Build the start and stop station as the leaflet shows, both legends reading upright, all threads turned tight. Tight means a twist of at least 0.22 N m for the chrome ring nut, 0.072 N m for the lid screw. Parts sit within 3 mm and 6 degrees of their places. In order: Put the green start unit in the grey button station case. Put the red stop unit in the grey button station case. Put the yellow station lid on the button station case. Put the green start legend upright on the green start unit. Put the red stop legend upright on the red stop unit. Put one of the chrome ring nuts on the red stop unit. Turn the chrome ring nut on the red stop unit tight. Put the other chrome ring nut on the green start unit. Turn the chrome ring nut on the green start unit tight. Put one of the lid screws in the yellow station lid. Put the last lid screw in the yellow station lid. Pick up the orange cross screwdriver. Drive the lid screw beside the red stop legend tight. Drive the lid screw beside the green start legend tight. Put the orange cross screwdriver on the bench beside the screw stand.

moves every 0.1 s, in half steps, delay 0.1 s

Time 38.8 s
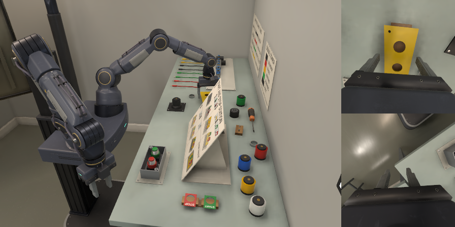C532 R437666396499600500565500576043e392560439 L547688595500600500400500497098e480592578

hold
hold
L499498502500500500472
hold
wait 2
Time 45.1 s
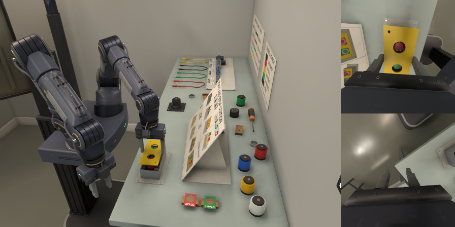C532 R437666396499600500565500576043e392560439 L474674453500600500401500516075e434581512

L501508503
L499510502
L499508502
L498508504
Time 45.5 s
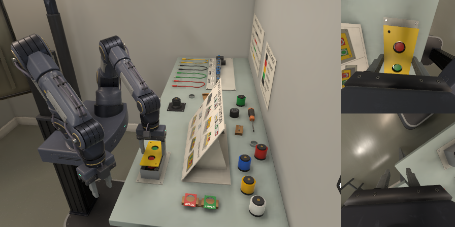C532 R437666396499600500565500576043e392560439 L475676453500600499401500516075e435582512

L498510504
L498510504
L498510504
L499510502
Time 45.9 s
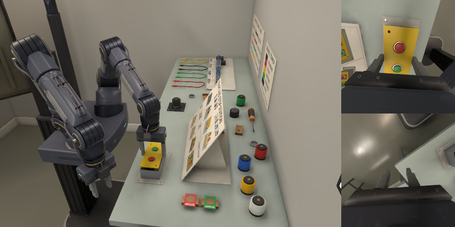C532 R437666396499600500565500576043e392560439 L475678454500600499401500516075e435582512

L499510502
L499508502
L498508504
L498506504
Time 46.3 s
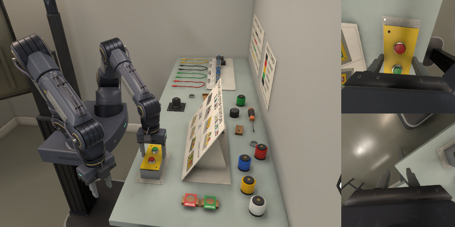C532 R437666396499600500565500576043e392560439 L475680453500600499401500516075e436583511

hold
hold
L499502502500500500513
hold
hold
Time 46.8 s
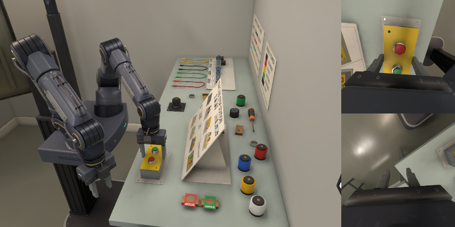C532 R437666396499600500565500576043e392560439 L475681454500600500401500516075e435584510

hold
hold
hold
R505498503500500500533 L497492501
R516498503 L497482501
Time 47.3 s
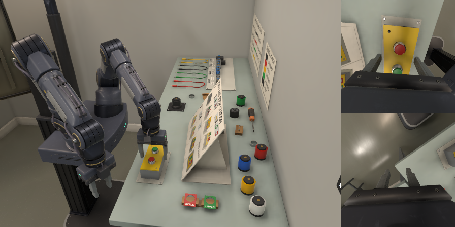C532 R437666396499600500565500576043e392560439 L475681454500600500401500516088e436584510

R537500506500498500500 L499466506
R561500506500494500500 L502450514500502500500
R586500509500488500500 L507448536500512500500
R606500509498482499500 L515458564500524500500
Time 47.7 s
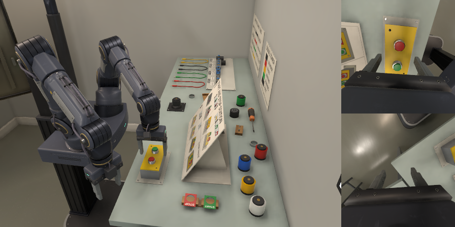C532 R444666396499600501563500577074e397561437 L475675454500600499401500516088e435581513

R617502510498478499500 L520470591500536500500
R618502511501476498500 L521480602500548500500e524454577
R618502511501476498500 L522488609500554500500e528460583
R617502510499476497500 L524492610500554500500e526466582
